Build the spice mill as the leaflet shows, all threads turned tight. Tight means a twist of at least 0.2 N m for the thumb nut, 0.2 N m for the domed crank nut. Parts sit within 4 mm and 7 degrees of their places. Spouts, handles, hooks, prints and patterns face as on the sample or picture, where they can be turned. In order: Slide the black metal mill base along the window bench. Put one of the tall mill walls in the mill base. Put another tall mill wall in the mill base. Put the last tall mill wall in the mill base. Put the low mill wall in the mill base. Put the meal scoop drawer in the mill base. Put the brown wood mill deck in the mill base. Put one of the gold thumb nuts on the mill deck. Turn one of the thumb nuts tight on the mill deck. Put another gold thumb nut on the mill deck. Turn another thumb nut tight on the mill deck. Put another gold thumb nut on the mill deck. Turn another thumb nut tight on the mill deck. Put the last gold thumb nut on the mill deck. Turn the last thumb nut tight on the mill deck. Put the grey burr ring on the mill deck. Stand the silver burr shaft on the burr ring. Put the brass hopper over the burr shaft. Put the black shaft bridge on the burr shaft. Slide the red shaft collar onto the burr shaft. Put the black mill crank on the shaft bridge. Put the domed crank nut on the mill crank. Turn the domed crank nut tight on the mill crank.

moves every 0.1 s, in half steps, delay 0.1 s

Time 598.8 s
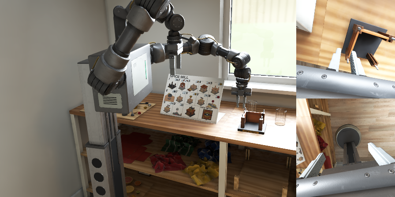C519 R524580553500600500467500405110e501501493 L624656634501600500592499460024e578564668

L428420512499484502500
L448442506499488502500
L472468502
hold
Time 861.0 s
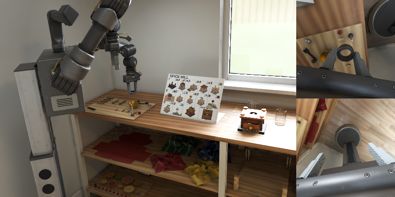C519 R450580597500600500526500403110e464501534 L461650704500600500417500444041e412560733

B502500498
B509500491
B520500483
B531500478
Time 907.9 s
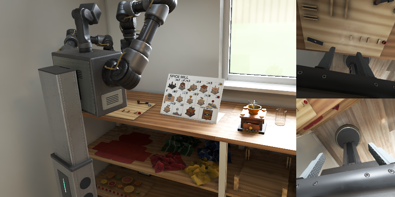C519 R470580616500600500570500429110e514501569 L416640741499600499589500454038e366553714

L408582523502418501500e432554499
L406584520502418501500e437548494
L407584519502420501500
L406586514500420500500
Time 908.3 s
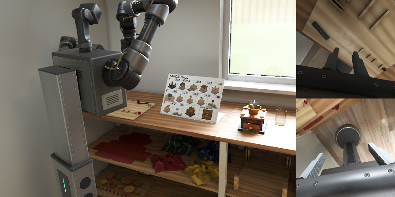C519 R470580616500600500570500429110e514502568 L399657746499600500600501508035e353563713

L405584510500420500500e433562487
L408580506502422501500e440556484
L412576503502426501500e448546485
L430560503502442501500e465532484
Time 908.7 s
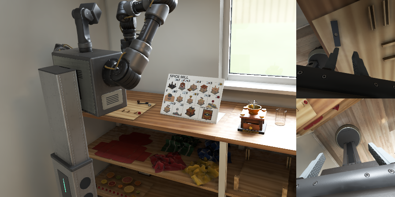C519 R470580616500600500570500429110e514501569 L381673748499600500582501557035e342574711

L450542500500458500500e477518487
L475522499500478500500
hold
hold
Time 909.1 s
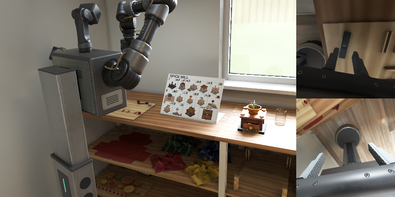C519 R470580616500600500570500429110e514501568 L374679748499600500569501572035e339577709

L500498500500500500500
hold
L501516496
L500544492
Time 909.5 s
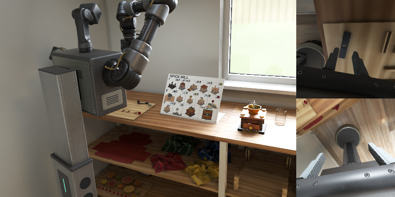C519 R470580616500600500570500429110e514501568 L374679748499600500569501572035e339577710

L501562490
L500562494
L501542498
L499522498
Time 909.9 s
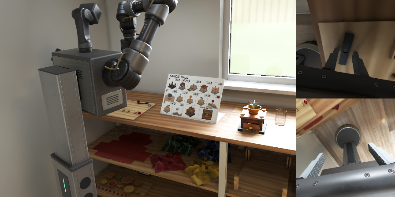C519 R470580616500600500570500429110e514501568 L374691746499600499569501572035e343582711

L501504498
hold
hold
L502500501501500498465
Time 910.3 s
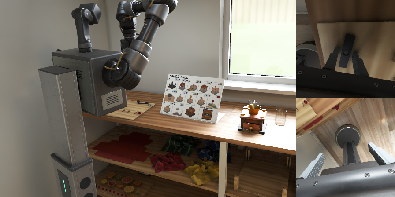C519 R470580616500600500570500429110e514501568 L374691746499600500569501572035e343582711

hold
L500500500
hold
hold
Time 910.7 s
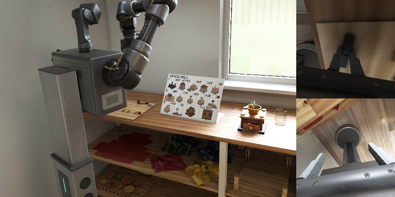C519 R470580616500600500570500429110e514501568 L374691746500600500569500572022e342582710

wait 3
L502466501
L508430500500504500500
L535402500500522500500
L565392498500542500500
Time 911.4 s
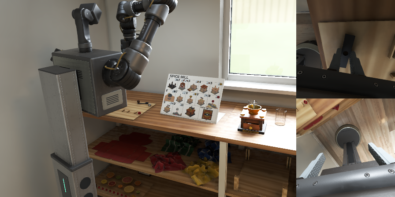C519 R470580616500600500570500429110e514501569 L375683747500600500571500571022e340578710

L590394497499556502500
L604398495499562502500
L607402492499566502500
L606402487500566500500
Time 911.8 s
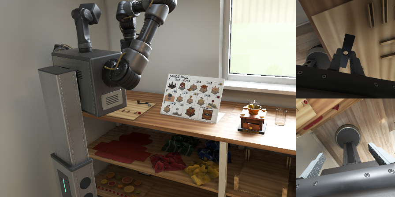C519 R470580616500600500570500429110e514501569 L392663746500600500592500540022e349569713

L606400481500568500500e573434513
L603402476500566500500e575424507
L602400472500566500500e577422502
L601402469500566500500e581420495
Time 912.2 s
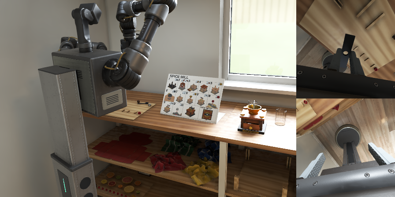C519 R470580616500600500570500429110e514501569 L412643742500600500600500495022e363556714

L598404466500564500500e583416487
L591410466500560500500e576426483
L574426470500550500500e563434479
L553444476498536499500e547448481
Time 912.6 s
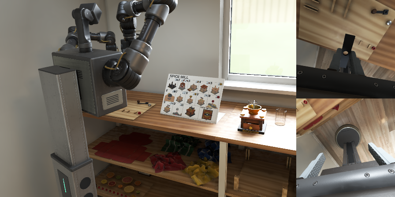C519 R470580616500600500570500429110e514501569 L431625735500600501589500454022e378541711

L527470485498520499500e527468487
hold
hold
hold
